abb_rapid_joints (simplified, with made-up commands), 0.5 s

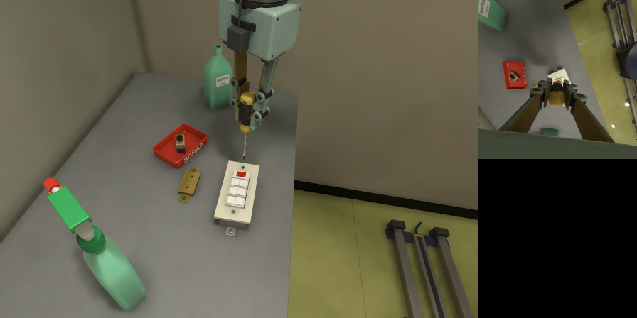R joints 21 57 69 0 54 -79, 944 -349 235, 0 0 -100, -85 53 0, 31. Torso joints 205. Base. Camera 904 151 631, 7 -67 -74, -98 -17 5
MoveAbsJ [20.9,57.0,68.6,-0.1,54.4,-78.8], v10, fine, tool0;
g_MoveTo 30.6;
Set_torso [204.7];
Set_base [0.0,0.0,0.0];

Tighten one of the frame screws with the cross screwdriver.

MoveAbsJ [20.9,57.3,67.8,0.2,54.7,-125.1], v10, fine, tool0;
g_MoveTo 0.0;
Set_base [0.0,-0.1,0.0];
